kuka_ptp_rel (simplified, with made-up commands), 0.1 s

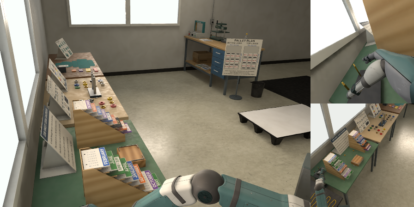R joints 75 74 63 -27 74, 312 -785 921, 74 -51 -44, -57 -82 0, 96, tips 15 -12 123, 21 106 124, 4 106 125. Torso joints 698. Base. Camera 737 -94 1750, -74 -55 -38, -60 80 2

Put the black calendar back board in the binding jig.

PTP_REL {A1 -0.21, A2 1.21, A3 -1.89, A4 0.54, A5 -0.03}
